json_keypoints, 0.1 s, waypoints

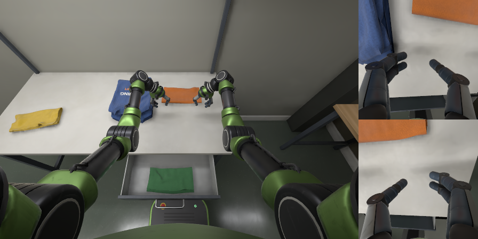R 700 -145 915, 4 10 -99, 1 -100 -10, 45, tips 0 -32 145, 12 31 146, -12 30 146. L 700 117 915, 4 -10 -99, 0 -99 10, 46, tips 0 32 146, 12 -31 147, -12 -31 147. Base. Head 0 57. Camera 106 0 1663, 54 0 -84, 0 -100 0
{"right": {"points": [695.6, -156.1, 1034.3, 699.8, -112.2, 918.0, 700.2, -176.9, 911.8], "thumb": [0.0, -31.6, 145.5], "index": [11.5, 30.6, 146.5], "middle": [-11.5, 30.3, 146.5]}, "left": {"points": [695.4, 128.9, 1034.2, 699.6, 84.0, 918.2, 699.8, 149.5, 911.5], "thumb": [0.0, 32.1, 145.9], "index": [11.5, -31.0, 146.7], "middle": [-11.5, -30.7, 146.7]}, "base": [0.0, 0.0, 0.000], "head": [0.001, 1.000]}

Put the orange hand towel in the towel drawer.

{"right": {"points": [724.3, -159.0, 1034.2, 729.7, -115.2, 918.0, 730.1, -180.4, 911.8], "thumb": [0.0, -31.8, 145.6], "index": [11.5, 31.2, 146.6], "middle": [-11.5, 30.7, 146.5]}, "left": {"points": [723.4, 125.2, 1034.1, 729.1, 81.4, 917.8, 729.5, 146.8, 911.7], "thumb": [0.0, 32.0, 146.1], "index": [11.5, -30.8, 147.0], "middle": [-11.5, -30.5, 146.9]}, "base": [0.9, 0.1, 0.000], "head": [-0.008, 1.002]}
